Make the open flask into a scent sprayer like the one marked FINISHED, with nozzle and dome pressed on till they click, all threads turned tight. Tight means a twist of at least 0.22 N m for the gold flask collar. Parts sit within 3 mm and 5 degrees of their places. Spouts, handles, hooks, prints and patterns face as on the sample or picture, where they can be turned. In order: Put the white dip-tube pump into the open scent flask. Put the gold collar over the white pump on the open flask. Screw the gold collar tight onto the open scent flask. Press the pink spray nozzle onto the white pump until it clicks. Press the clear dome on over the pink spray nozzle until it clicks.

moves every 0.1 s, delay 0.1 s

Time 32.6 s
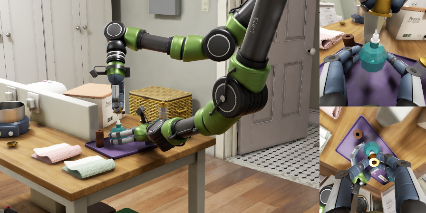C514 R465597629500600504500496600014t500485645i512515646m488517646e548545621 L466621629418524552553501585055t500537645i512465647m488465647e548563526

hold
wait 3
R501504498502500500500
R500509497503500500500
R501514496
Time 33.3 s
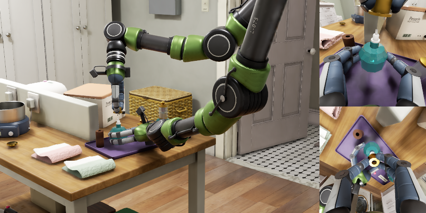C514 R465597629500600505501495600014t500485645i512515646m488517646e548545621 L466621629418524551553501585055t500537645i512465647m488465647e548563526

R501517497502500500500
R501517498
R501515499
R501509500t500512495m500487495
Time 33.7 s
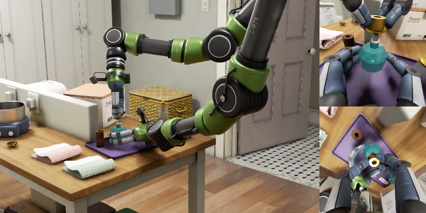C514 R465602628500600507500493600014t500485645i512515646m488517646e549545620 L466621629418524551553501585055t500537645i512465647m488465647e548563526

R501504500
hold
hold
hold
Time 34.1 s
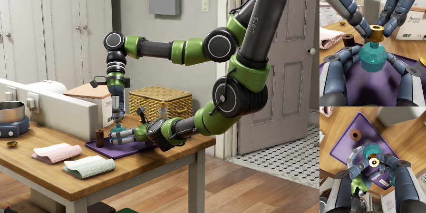C514 R465605628500600507500493600014t500485645i512515646m488517646e549545620 L466621629418524551553501585055t500537645i512465647m488465647e548563526

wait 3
R501500500
R501501500
R501503500
R501505499
R501506499
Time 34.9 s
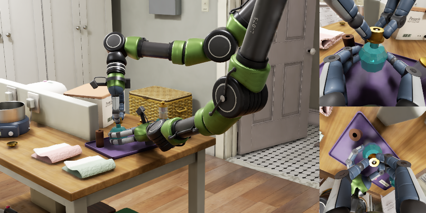C514 R465606628500600507500493600014t500485645i512515646m488517646e549545620 L466621629418524551553501585055t500537645i512465647m488465647e548563526

R501506499
R501506499
R501505499
hold
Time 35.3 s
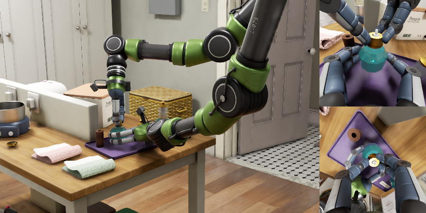C514 R465608628500600507501493600014t500485645i512515646m488517646e549545620 L466621629418524551553501585055t500537645i512465647m488465647e548563526

hold
Rt500514494i500488495m500485494
R501499500
hold
Rt500514495
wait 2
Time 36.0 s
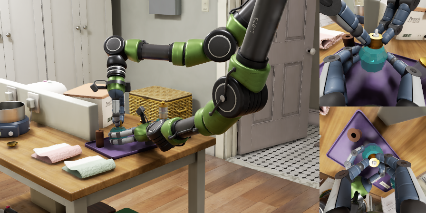C514 R465608628500600507501493600013t500485645i512514646m488516646e549545620 L466621629418524551553501585055t500537645i512465647m488465647e548563526

hold
R501500500496505500500t500514495i500489496m500486495
R501500500493513500500t500512495i500490496m500487495
R501500500493530500500t500512496i500491497m500488496
R501500500496546501500t500511496m500489496
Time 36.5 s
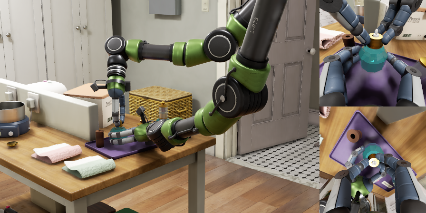C514 R465608628500600503509497600014t500485645i512514646m488516646e549545621 L466621629418524552553501585055t500537645i512465647m488465647e548563526

R501500499499557501500i500492497
R502500499500562501500t500511496
R502500498500564501500m500490496
R502500498500564501500t500510496
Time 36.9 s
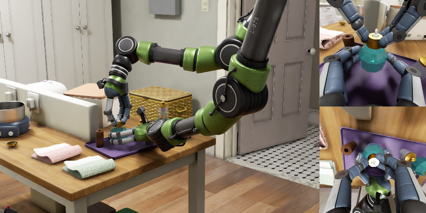C514 R465608629501600501565499576014t500484645i512514646m488516646e558552619 L466621628418524552553501585055t500537645i512465647m488465647e548563526

R501500498500564501500
R501500498500561501500t500508497i500495498m500493498
R500500498500545502500t500503499i500498499m500498499
R500500497500522501500t500499500i500501500m500501500
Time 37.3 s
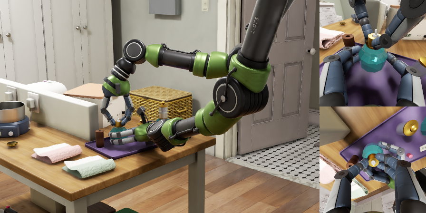C514 R465608629501600500599499515015t500483645i512514646m488516646e566557614 L466621628418524552553501585055t500537645i512465647m488465647e548563526

R501500497500488501500t500498500i500502500m500502500
R501500498500459500500t500498500i500503500m500504500
R501500499500439500500t500497500i500505500m500505500
R499499499500431500500t500496500i500506501m500503501
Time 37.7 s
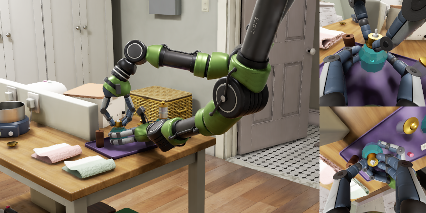C514 R465609628501600500596499529021t500480646i512517646m488519646e566558613 L466621628418524551553501585055t500537645i512465647m488465647e548563526

R499499500499429501500m500502501
R499498499499428501500
R499498499499428501500m500501500
R500498499499428500500
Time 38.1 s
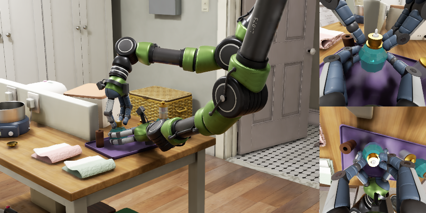C514 R465609629501600501545498589028t500476646i512522646m488522646e557552619 L466621629418524551553501585055t500537645i512465647m488465647e548563526

R500498499499428500500
R500498499499428499500t500505500i500496500m500496500
R500497498499429499500t500506500i500495500
R501497498499436499500t500506500m500496500
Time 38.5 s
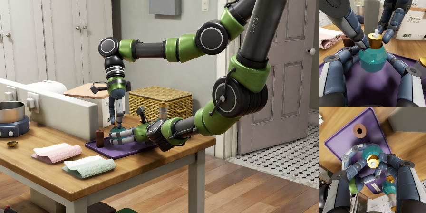C514 R465609629500600502466499594025t500479646i512520646m488520646e543540622 L466621629418524551553501585055t500537645i512465647m488465647e548563526

R502497498499474499500t500501500i500495500m500495500
R503498499499517500500i500495500
R503499500500551500500i500495500m500499500
R503499500500566500500i500495500m500500499
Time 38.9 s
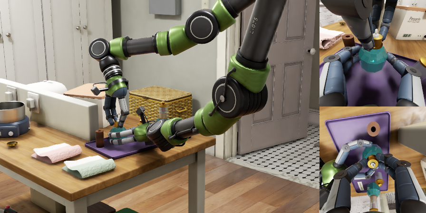C514 R464609629500600501445499584019t500480646i512515647m488517647e535531622 L466621628418524552553501585055t500537645i512465647m488465647e548563526

R502499499500570500500t500502499i500501500m500499499
R502499498499569501500t500507498i500497499m500495499
R502499497499557501500t500511496i500494497m500492498
R502499497499542501500t500512495i500490496m500490497
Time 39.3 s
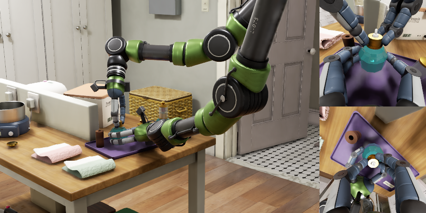C514 R465609629501600501519499598017t500482645i512514647m488517647e549545621 L466621628418524552553501585055t500537645i512465647m488465647e548563526

R501499498499531501500i500489496 Lt500483498m500516497
R501499498500526501500t500510496i500488495m500489496
R501499498500525501500
R501499498500527501500
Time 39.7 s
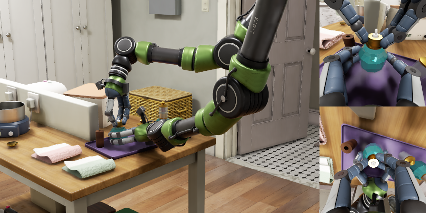C514 R465609629501600501554499584016t500483645i512515647m488517647e557551619 L466621628418524552553501585055t500537645i512465647m488465647e548563525

R501499498500539500500
R501499498500553500500
R501499498500564501500
R501499498500566502500t500508498i500491497m500492498
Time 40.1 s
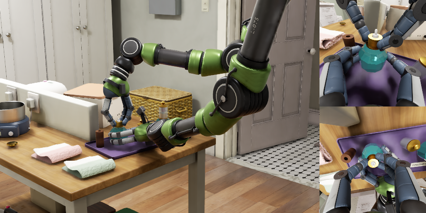C514 R465609629502600501586498551015t500483645i512514647m488516646e562555616 L466621628418524552553501585055t500537645i512465647m488465647e548563525

R500499497500549502500t500503499i500497499m500498499
R499499497500524502500t500499500i500501500m500501500
R499499498500488501500t500498500i500503500m500503500
R500499498500459500500t500497500i500504500m500504500
